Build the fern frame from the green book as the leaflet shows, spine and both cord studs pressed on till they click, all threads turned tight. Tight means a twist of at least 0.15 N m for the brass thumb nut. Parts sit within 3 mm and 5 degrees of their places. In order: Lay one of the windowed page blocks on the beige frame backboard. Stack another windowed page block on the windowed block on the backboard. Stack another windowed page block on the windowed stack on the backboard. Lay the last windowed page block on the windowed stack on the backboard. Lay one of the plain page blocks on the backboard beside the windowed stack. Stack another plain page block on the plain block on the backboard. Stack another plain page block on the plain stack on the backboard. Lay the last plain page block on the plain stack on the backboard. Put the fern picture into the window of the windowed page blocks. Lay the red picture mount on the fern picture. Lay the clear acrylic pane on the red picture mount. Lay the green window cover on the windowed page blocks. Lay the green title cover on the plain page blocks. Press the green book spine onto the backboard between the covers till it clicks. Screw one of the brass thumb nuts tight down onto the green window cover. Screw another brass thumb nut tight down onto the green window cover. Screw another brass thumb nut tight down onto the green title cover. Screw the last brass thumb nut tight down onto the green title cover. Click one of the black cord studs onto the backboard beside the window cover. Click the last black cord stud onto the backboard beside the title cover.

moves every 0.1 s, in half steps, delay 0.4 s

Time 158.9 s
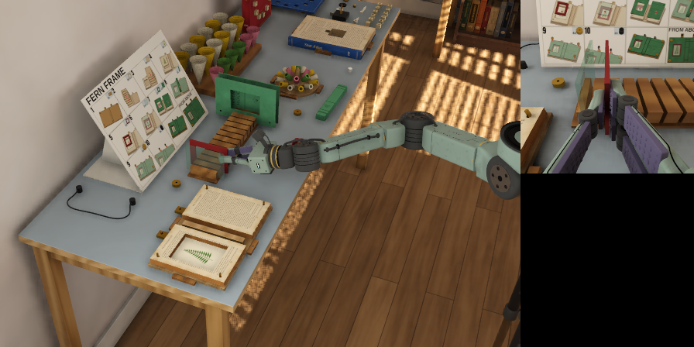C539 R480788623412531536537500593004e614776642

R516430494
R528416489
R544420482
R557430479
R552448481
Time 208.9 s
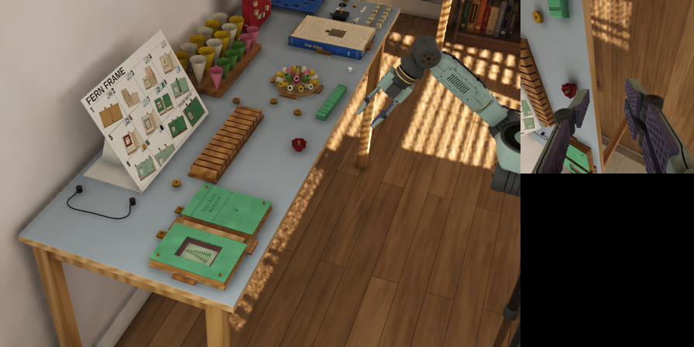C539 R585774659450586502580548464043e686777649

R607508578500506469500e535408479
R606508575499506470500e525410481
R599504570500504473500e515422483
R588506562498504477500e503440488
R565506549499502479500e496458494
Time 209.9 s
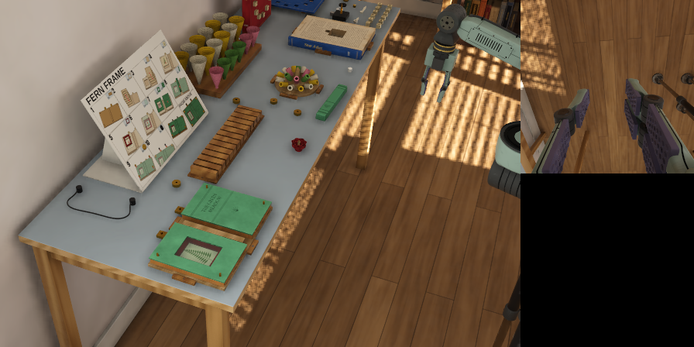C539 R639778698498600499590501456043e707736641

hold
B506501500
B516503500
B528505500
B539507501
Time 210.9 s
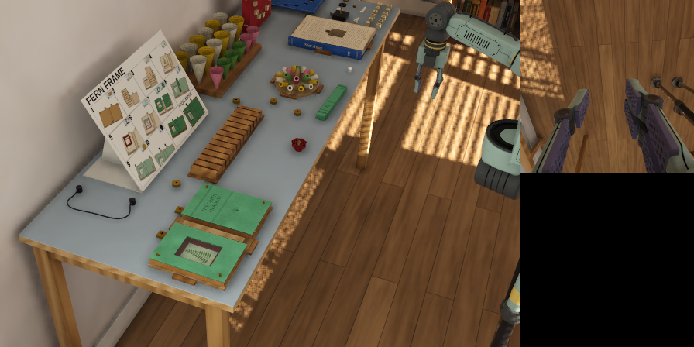C539 R628778702500600500590500456043e691736644

B566512501
B565512501
B559511501
B552510501
B542508500
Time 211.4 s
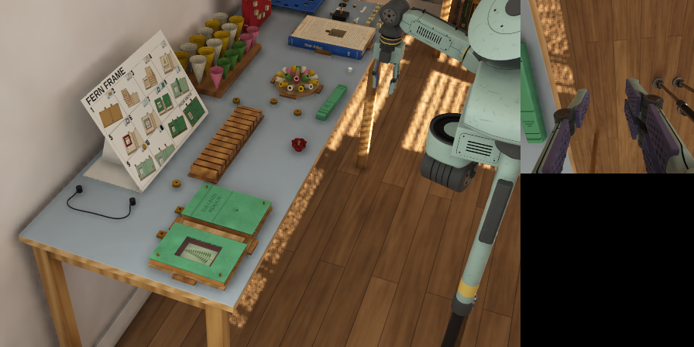C539 R597779707500600500590500456043e664736649

B532506500
B521504500
hold
hold
hold
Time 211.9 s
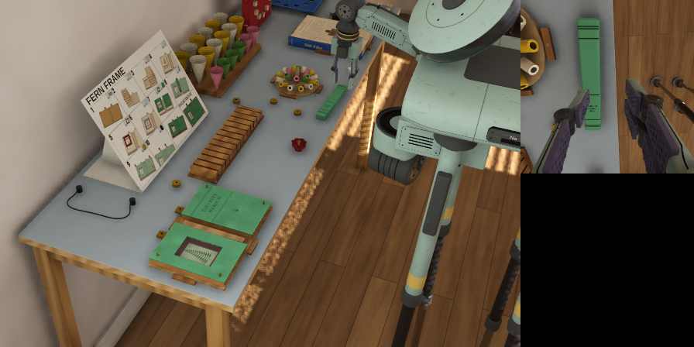C539 R567778713500600500590499456043e634736655

hold
hold
hold
hold
R500516500
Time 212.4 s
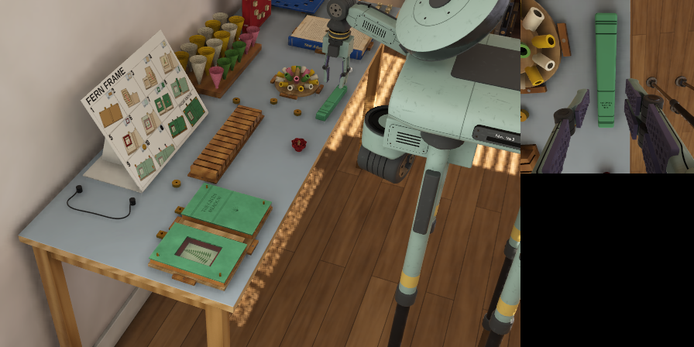C539 R563778714500600500590500456043e629736656

R499532502
R499546502
R500548500
R500546500e507522499
R500540500e504518500
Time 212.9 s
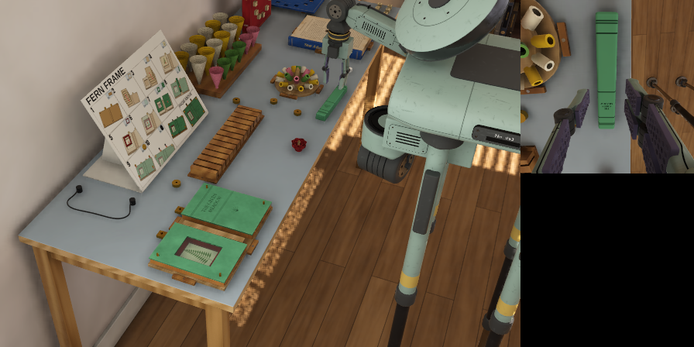C539 R562780714500600500590500456043e629736656

R500534500e505514498
R500530500e506510496
R500516500e503508499
Re503506499
hold
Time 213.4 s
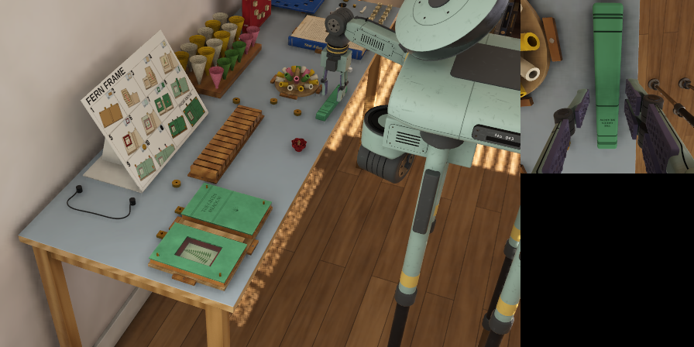C539 R562793714500600500590500456043e631743657

R500500500500500500483
hold
hold
hold
hold
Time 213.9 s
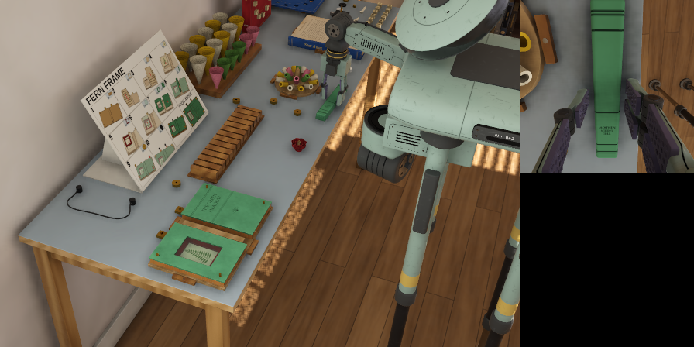C539 R562795714500600500590500456041e631744657

hold
R500500500500500500493
R500500500500500500504
hold
hold
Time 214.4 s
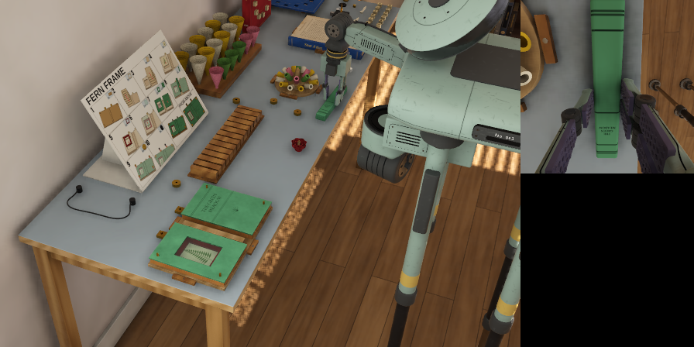C539 R562795714500600500590500456031e631744657

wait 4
R502498501
hold
hold
hold
R498480495500504500500
R493458488500512500500
R483436472500520500500e498462495
R472430453500526500500e499456493
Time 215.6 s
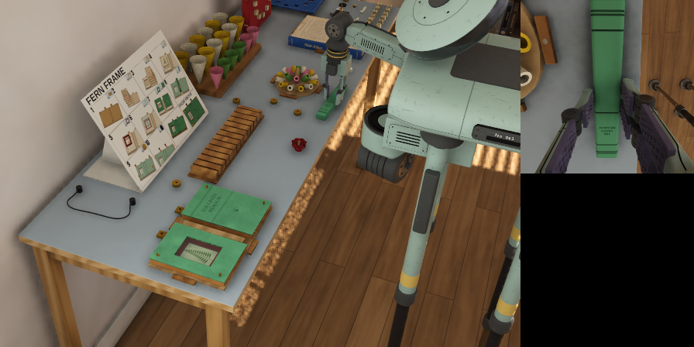C539 R562795714500600500590500456031e631744657

R458448426500530500500e499462493
R446478405500530500500e500478496
R437498392497530501500e496484498
R435500391497530501500e489486504
R436502389497532501500e481482507
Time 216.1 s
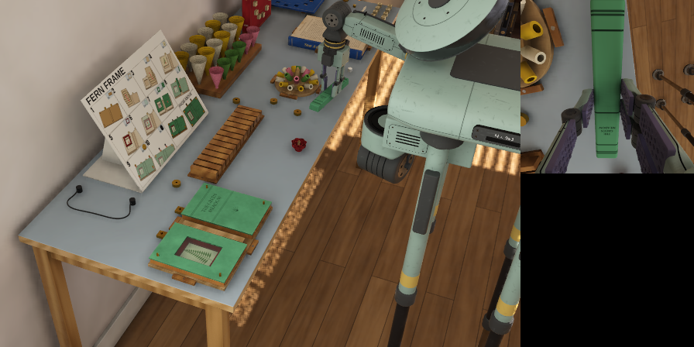C539 R557781704500600501580500440031e631736655

R435500391499530502500e473476509
R434500388499530502500e465472512
R436500394497530501500e456472517
R437502392497530501500e447468517
R433502390497530501500e436464518
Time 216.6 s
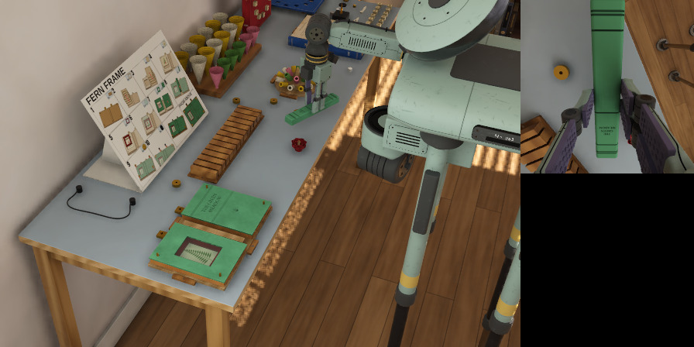C539 R540780676500600501561501421031e627730656

R435500391499530502500e427478522
R435500391499530502500e415496530
R434500388499532502500e401502530
R437500392497530501500e392504526
R435500391497530501500e381504520
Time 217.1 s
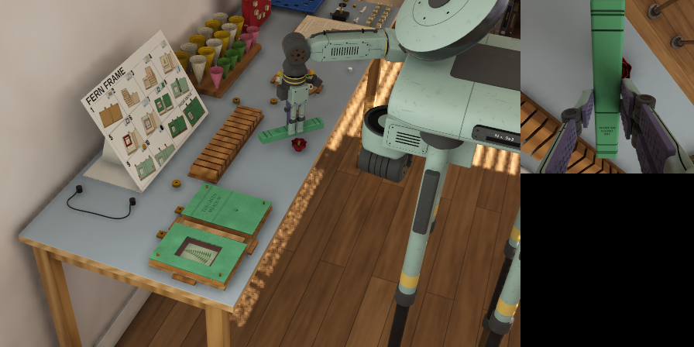C539 R524780648500600501537500407031e613722660

R435500391497530501500e374504512
R436500394499530502500e371500500
R437500392499530502500e367504491
R437500392499532502500e369496477
R437500392499532502500e366506469
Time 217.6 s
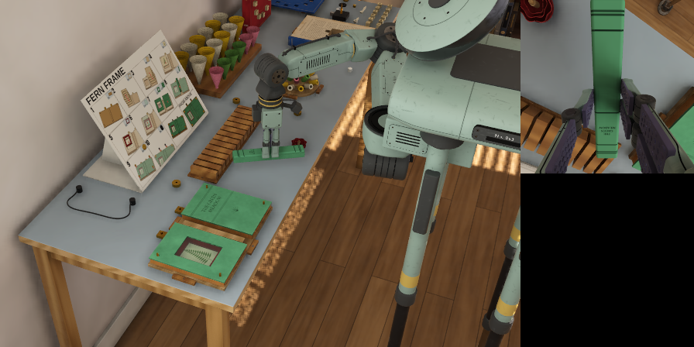C539 R507780620500600500510500401031e584722666

R435500391499532502500e369500454
R438500394497530501500e377508447
R440500398497528501500e385516444
R448502410499524502500
R462512437500520500500
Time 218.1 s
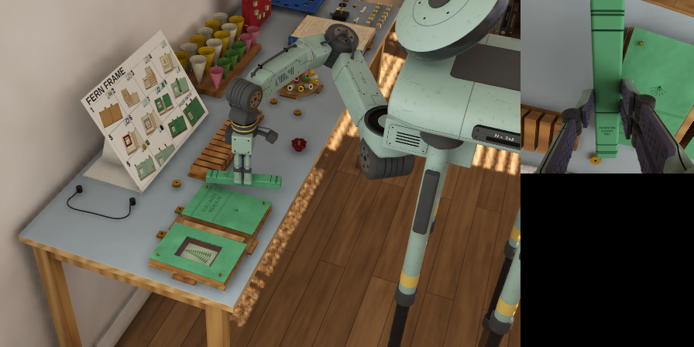C539 R492780594500600501485501401031e555722662

R475518464499514502500
R488516483
hold
R502500501500500500500
hold
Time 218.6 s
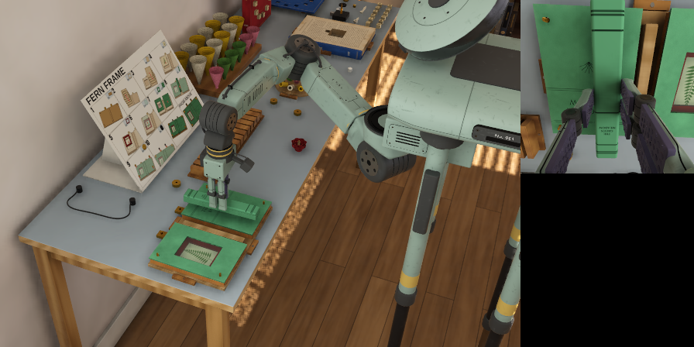C539 R478783572500600501463501407031e527723648

hold
hold
R494500486495500497500
R487502472490500497500
R483502461486500498500
R482502458485500499500
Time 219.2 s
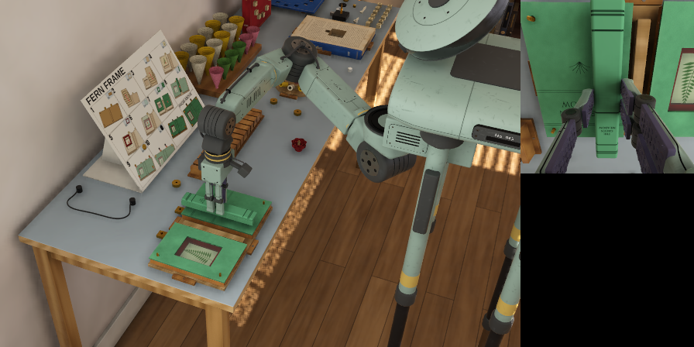C539 R478783571500600500462500407031e527724647

R486504464487500498500
R492508480494500499500e492506494
R497510492
R501512498497500501500
R502512501
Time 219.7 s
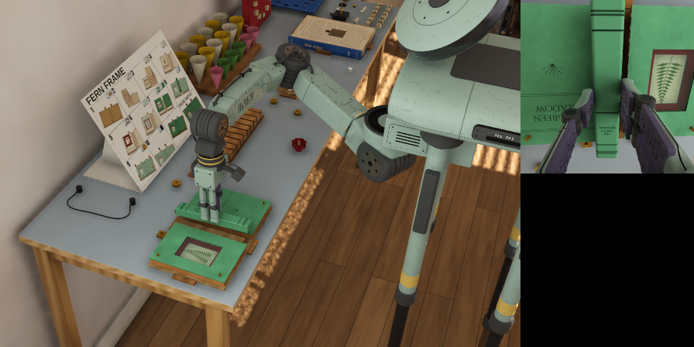C539 R475784563502599490462491408031e522728645

R501512503
R499510502
R500508500
R500506500
R500506500
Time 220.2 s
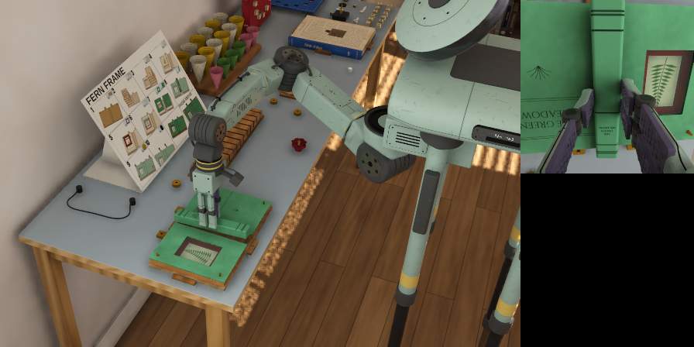C539 R474787561502599487462489408031e521730645

R499504497503500499500
R498502495505500498500
R499504493507500495500
R500504496509500495500
R504504497510500498500
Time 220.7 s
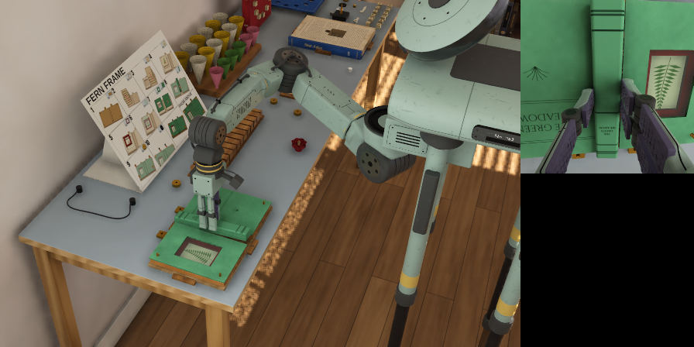C539 R474789561502599488462490408031e521731645

R504502497509500500500
R504504497508498502500
R503504499507498503500
R502504501505500504500
R502502501502500505500
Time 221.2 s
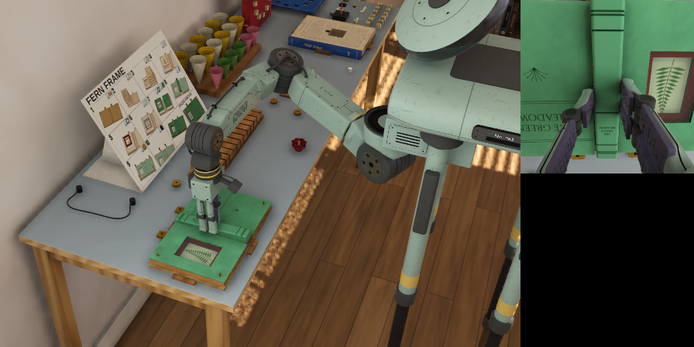C539 R474790560505600495462497408031e518729641

R500502500
hold
hold
hold
R500500500500500500510
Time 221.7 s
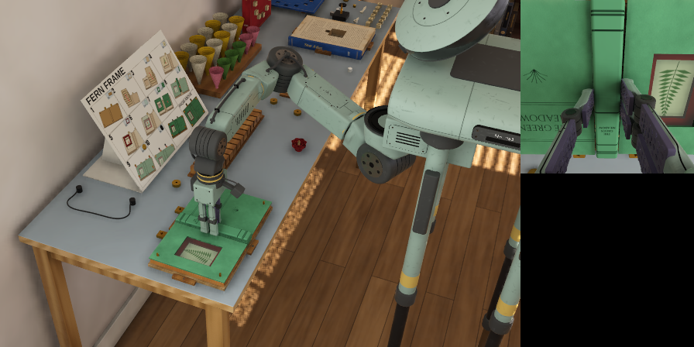C539 R475791560501600499463500407031e517727640

R500500500500500500508
hold
hold
R500498500
R500494500
R500490500502500501500
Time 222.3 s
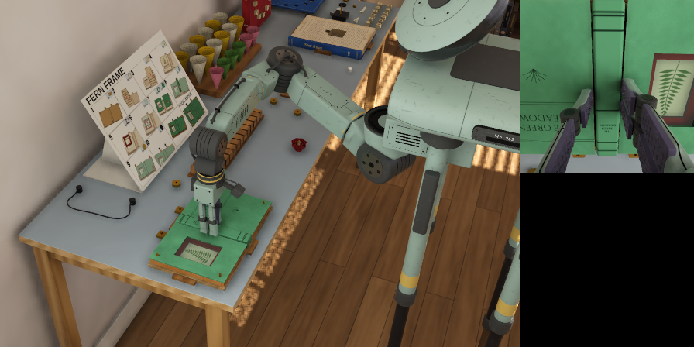C539 R475791560501600499463500407039e517727640

R500492500
R500494500
hold
R500500500499500502500
R500500500499500502475
